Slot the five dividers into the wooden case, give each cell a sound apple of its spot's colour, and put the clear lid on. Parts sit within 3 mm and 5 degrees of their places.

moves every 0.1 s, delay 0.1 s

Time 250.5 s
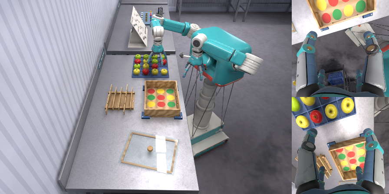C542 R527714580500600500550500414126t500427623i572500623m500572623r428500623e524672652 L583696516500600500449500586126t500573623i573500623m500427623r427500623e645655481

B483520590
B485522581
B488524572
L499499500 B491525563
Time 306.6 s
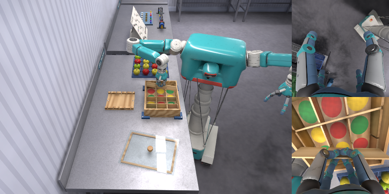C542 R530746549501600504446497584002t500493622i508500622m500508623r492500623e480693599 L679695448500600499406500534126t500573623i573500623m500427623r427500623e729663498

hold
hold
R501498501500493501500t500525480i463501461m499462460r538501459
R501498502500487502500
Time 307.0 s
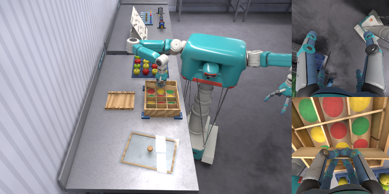C542 R530746549501600504442497582002t500493622i508500622m500508623r492500623e480693599 L679695448500600499406500534126t500573623i573500623m500427623r427500623e729663498

R500499502500486501500
R500500501500487500500e501497499
R500502500500492500500
R500505500
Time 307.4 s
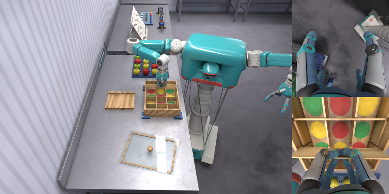C542 R530746549499600504429496570002t500493622i508500622m500508623r492500623e480693599 L679695448500600499406500534126t500573623i573500623m500427623r427500623e729663498

R500510501
R500514501
R500516501
R500517500
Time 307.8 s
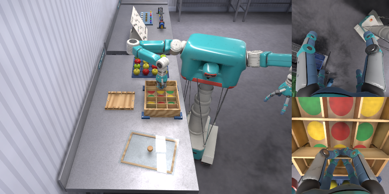C542 R530753549499600504429496570002t500493622i508500622m500508623r492500623e480696598 L679695448500600499406500534126t500573623i573500623m500427623r427500623e729663498

R501516500
R500513501
R500509501
R501506501t499525481i463501461m499462460r538501458
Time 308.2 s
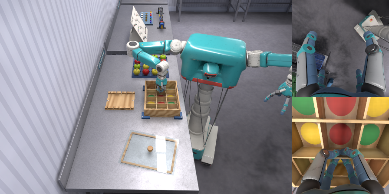C542 R530759549499600504429496570002t500493622i508500622m500508623r492500623e480699598 L679695448500600499406500534126t500573623i573500623m500427623r427500623e729663498

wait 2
Rt499520487i469501473m499468473r533501471
Rt500507496i488500493m499487493r513500492
Rt500499500i501500500m500501500r499500500
Rt500498500i502500500m500502500r498500500
Rt500497500i503500500m500503500r497500500
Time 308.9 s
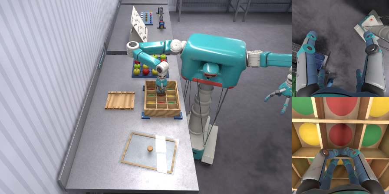C542 R530760549499600504429497570007t500490623i510500623m500510623r490500623e480700598 L679695448500600499406500534126t500573623i573500623m500427623r427500623e729663498

R500500500t500496499i504500499m500504499r496500499
Rt500493500i508500500m500507500r492500500
Rt500492500i508500500m500508500r491500500
Rt500495501i505500501m500505501r495500501
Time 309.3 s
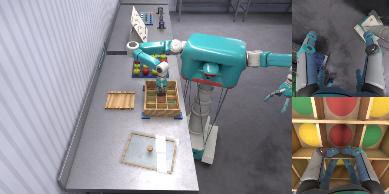C542 R530760549499600504429496570016t500485622i514500622m500515623r485500623e480700598 L679695448500600499406500534126t500573623i573500623m500427623r427500623e729663498

Rm500502500r498500500
R500496501
R500483501t500501500
R500468501t500496500i505500500m500505500r495500500
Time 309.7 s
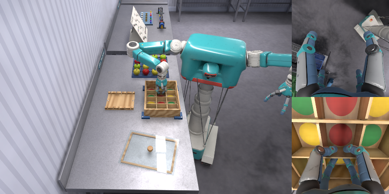C542 R530757549499600504429497570023t500482623i518500623m500518623r482500623e480698598 L679695448500600499406500534126t500573623i573500623m500427623r427500623e729663498

R501455501499500500500t500487500i513500500m500513500r487500500
R501449501498500500500t500481500i519500500m500519500r481500500
R500453502497500500500
R500462502497500499500
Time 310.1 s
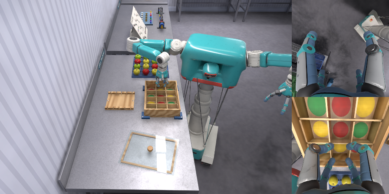C542 R531740549499600502429498570050t500468623i531500623m500531623r469500623e480691599 L679695448500600499406500534126t500573623i573500623m500427623r427500623e729663498

R500477501
hold
hold
hold
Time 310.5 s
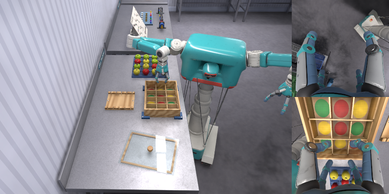C542 R530732549500600500429500570061t500463623i537500623m500537623r463500623e481685602 L679695448500600499406500534126t500573623i573500623m500427623r427500623e729663498

hold
hold
R500499501 B503501500
B513501501
B527501501
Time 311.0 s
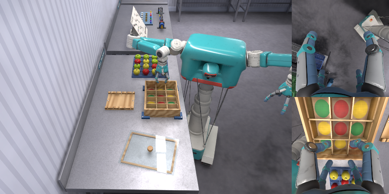C542 R530732547500600499428500569062t500463623i537500623m500537623r462500623e480685598 L680695447500600499405501533126t500573623i573500623m500427623r427500623e729663497

L499501497 B539500496
B548499494
B555499495
B559499497
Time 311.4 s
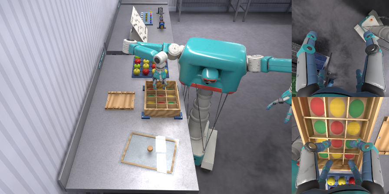C542 R525732529500600500427500569062t500463623i537500623m500537623r462500623e475686583 L675695431500600499405501532126t500573623i573500623m500427623r427500623e725663484

B559499498
B554499499
B546499499
B535499499
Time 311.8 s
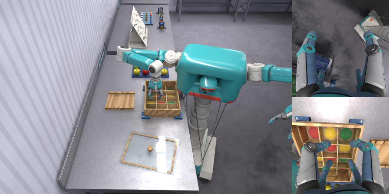C542 R516732503500600500427500568062t500463623i537500623m500537623r462500623e466686555 L667696405500600500405500532126t500573623i573500623m500427623r427500623e716663457

B522499499
B509499497
B501499493
B498499486
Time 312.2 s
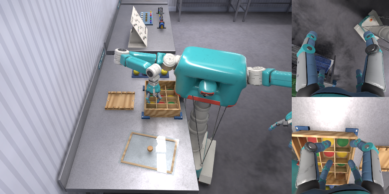C542 R514732499500600500428500569062t500463623i537500623m500537623r462500623e464685550 L665696400500600499405500532126t500573623i573500623m500427623r427500623e714663451

B496498477
B494498468
L499499500 B492497459
R500498502 B491496450
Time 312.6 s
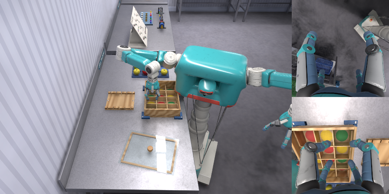C542 R513732509500600500434500575062t500463623i537500623m500537623r462500623e467686565 L654695398500600499409500541126t500573623i573500623m500427623r427500623e707663443

B491494442
L499499500 B490493433
R500500500 B489492424
R500499502 B488491415
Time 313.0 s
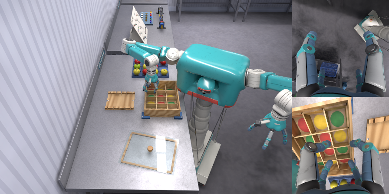C542 R512732526500600500445500583062t500463623i537500623m500537623r462500623e473685584 L636695396500600499415500552126t500573623i573500623m500427623r427500623e697663436

B488489408
L499499500500501500500 B488487400
L498499500 B489486396
B489484394
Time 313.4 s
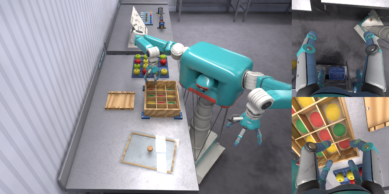C542 R515732555500600500466500594062t500463623i537500623m500537623r462500623e494685624 L604695399500600499431500572126t500573623i573500623m500427623r427500623e670663421

B489482397
B488480400
B488478402
B489476403
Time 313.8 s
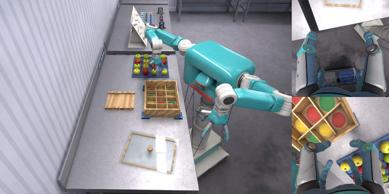C542 R523732577500600500486500599062t500463623i537500623m500537623r462500623e512685646 L579695406500600499446500584126t500573623i573500623m500427623r427500623e651663415

B490474407
B490472417
B490470429
L502499499 B491468435
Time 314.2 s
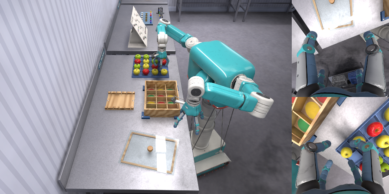C542 R533732597500600500507500600062t500463623i537500623m500537623r462500623e539685667 L553695418500600499465501594126t500573623i573500623m500427623r427500623e624663413

B492466442
B493464454
R499499499 L501499499 B494463468
B495461481
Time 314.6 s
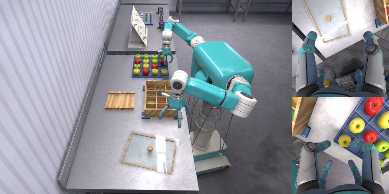C542 R543732609500600500521500598062t500463623i537500623m500537623r462500623e561685679 L536695429500600499479500598126t500573623i573500623m500427623r427500623e604663414

L501499500500499500500
hold
L503498499
hold
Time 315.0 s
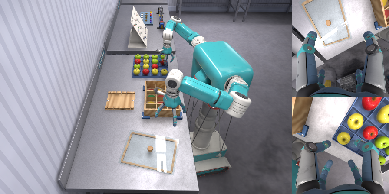C542 R543732610500600500523500597062t500463623i537500623m500537623r462500623e563685680 L534695430500600499480500598126t500573623i573500623m500427623r427500623e602663414

hold
R491500510500503500500 B500500500
R481501521500506500500
R471503529500508500500 L500498500
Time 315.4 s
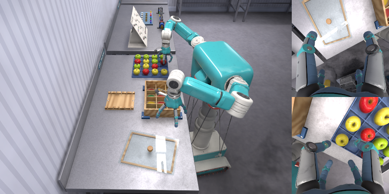C542 R537732613500600500526500597062t500462623i537500623m500537623r462500623e563684680 L534695428499600500479500598126t500573623i573500623m500427623r427500623e603663413

R470503537500509501500 L498499504500501500500
R470502540500510501500 L500497504
R466503537500510500500 L501499500500500500500
R463504535500509500500 L501499498
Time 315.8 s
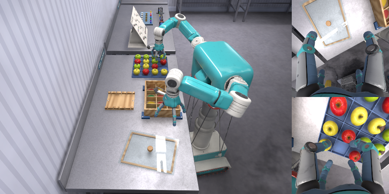C542 R526734628500600500539500592062t500462623i537500623m500537623r462500623e572682684 L533695431499600500481500598126t500573623i573500623m500427623r427500623e601663414

R464503535500509500500 L502499499
R466503536501510501500 L503498500
R466503536501510501500 L503498499
R465503535500509501500 L501499499500499500500
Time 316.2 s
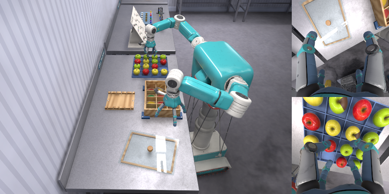C542 R511736644500600500552500585062t500462623i537500623m500537623r462500623e572684684 L534695430500600500481500598126t500573623i573500623m500427623r427500623e601663414

R464503536500509500500
R465503536501510500500 L501499500
R466504535500510501500
R469508534500510501500
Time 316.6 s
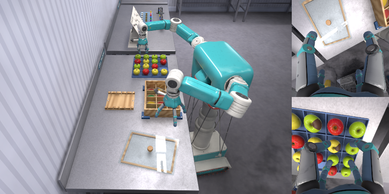C542 R493739661501600499565500576062t500462623i537500623m500537623r462500623e563691680 L534695430500600500480500598126t500573623i573500623m500427623r427500623e602663414

R473514530501509501500
R482521520501505500500
R490524510
R497516504
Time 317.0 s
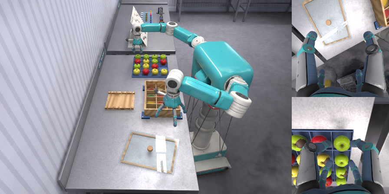C542 R485748670501600500571500570062t500462623i537500623m500537623r462500623e556697676 L534695430500600500480500598126t500573623i573500623m500427623r427500623e602663414

hold
R501499500500500501500
hold
hold
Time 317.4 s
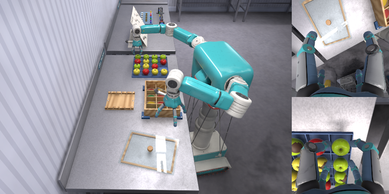C542 R484749671500600500571500570062t500462623i537500623m500537623r462500623e556698677 L534695430500600500480500598126t500573623i573500623m500427623r427500623e602663414

R503507501501500500500
R505516501
R503518501
R501515501
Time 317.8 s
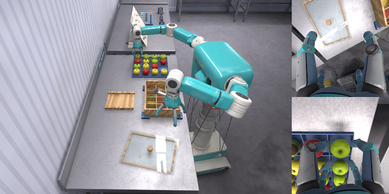C542 R485754671500600501571499570062t500462623i537500623m500537623r462500623e557699677 L534695430500600500480500598126t500573623i573500623m500427623r427500623e602663414

R501510500
R501505500
R501501500
hold
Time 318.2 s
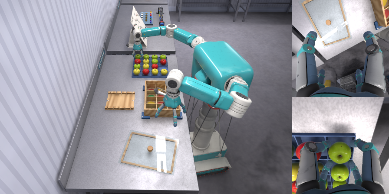C542 R485758671500600501571499570062t500462623i537500623m500537623r462500623e557701677 L534695430500600500480500598126t500573623i573500623m500427623r427500623e602663414

Rt500504500i496500500m500496500r504500500
Rt500511500i489500500m500489500r511500500
Rt500504499i493500498m500494499r506500499
Rt500502500i497500500m500498500r502500500
Rt500503499i496500499m500496499r504500499
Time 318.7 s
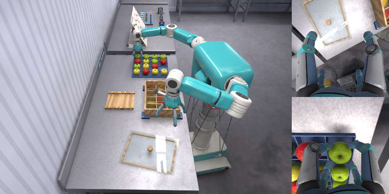C542 R485758671500600501571499570052t500468623i532500623m500533623r467500623e557701677 L534695430500600500480500598126t500573623i573500623m500427623r427500623e602663414

Rt500510498i487500497m500487497r513500497
Rt500515495i479500493m500479493r521500493
Rt500516495i478500492m500477492r523500492
R501497500
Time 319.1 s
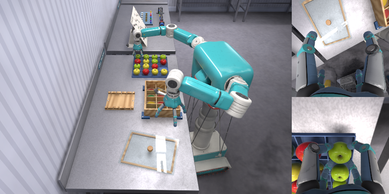C542 R485758671500600501571499570048t500470623i530500623m500531623r469500623e557701677 L534695430500600500480500598126t500573623i573500623m500427623r427500623e602663414

R501487500
R501473499
R501459497
R502451492
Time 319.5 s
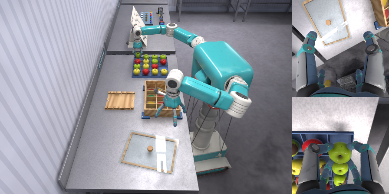C542 R485748670500600501571499570048t500470623i529500623m500531623r469500623e557697677 L534695430500600500480500598126t500573623i573500623m500427623r427500623e602663414

R505456478
R507467463
R509481454
R509492448499500500500e496498496
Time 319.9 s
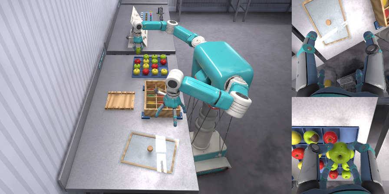C542 R487734659500600501571499570048t500470623i529500623m500531623r469500623e557692677 L534695430500600499480500598126t500573623i573500623m500427623r427500623e602663414

R510498446e493499494
R510498446499500501500e488503491
R510499446e485505488
R509499447499500500500
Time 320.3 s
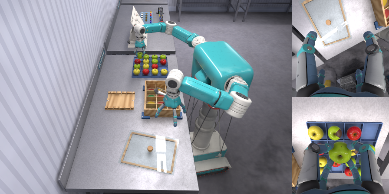C542 R492734636499600500571501570048t500470623i529500623m500531623r469500623e553692674 L534695430500600500480500598126t500573623i573500623m500427623r427500623e602663414

R509499447499500500500
R510498447
R510498447498500500500
R510498447
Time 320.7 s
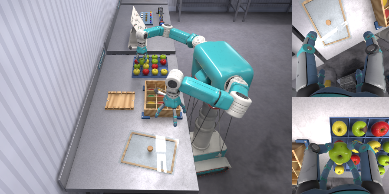C542 R495734612498600499571501570048t500470623i529500623m500531623r469500623e545695666 L534695430500600499480500598126t500573623i573500623m500427623r427500623e602663414

R510499447499500501500
R510499446
R510498446
R510498447499500500500e482491465
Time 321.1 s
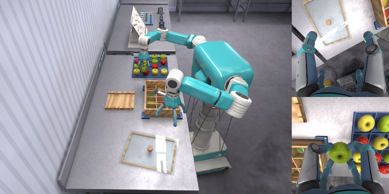C542 R500734589497600498571503570048t500470623i529500623m500531623r469500623e536697653 L534695430500600499480500598126t500573623i573500623m500427623r427500623e602663414

R509498447
R509498447499500501500m499478492
R510498447m499478492
R510498447499500501500m499478492
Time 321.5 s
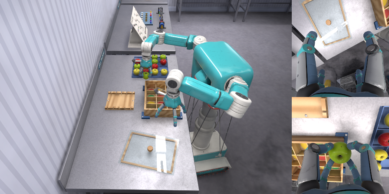C542 R503734565497600497571504570048t500470623i529500623m500531623r469500623e529695636 L534695430500600500480500598126t500573623i573500623m500427623r427500623e602663414

R510498447m499478492
R510499447499500500500m499478492
R510499447m499478492
R510498447499500501500i480501492m498478492
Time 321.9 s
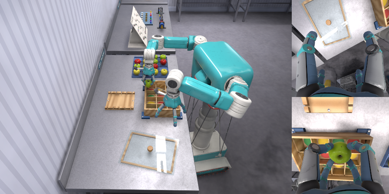C542 R508734539497600497571505570048t500470623i529500623m500531623r469500623e526694610 L534695430500600499480500598126t500573623i573500623m500427623r427500623e602663414

R510498447i480501492m498478492
R510499447499500501500i480501492m498478492r522501492
R510502447498500501500m498478492r522501492
R509507451m498478492r522501492
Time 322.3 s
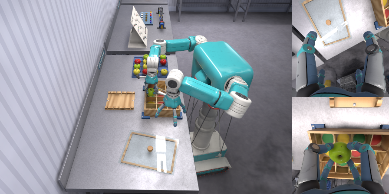C542 R512734518496600496571506570048t500470623i529500623m500531623r469500623e528692593 L534695430500600499480500598126t500573623i573500623m500427623r427500623e602663414

R507516465m498478492r522501492
R504523481m498478492r522501492
R501516493m498478492r522501492
Rm498478492r522501492 L501498501
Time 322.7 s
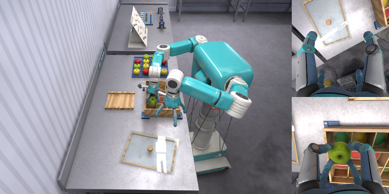C542 R514742505495600495571507570048t500470623i529500623m500531623r469500623e534694578 L534695430500600500480500598126t500573623i573500623m500427623r427500623e602663414

R501499500m498478492r522501492
Rm498478492r522501492
R501500501m498478492r522501492
R498510502501500501500i480501493m498478492r522501492
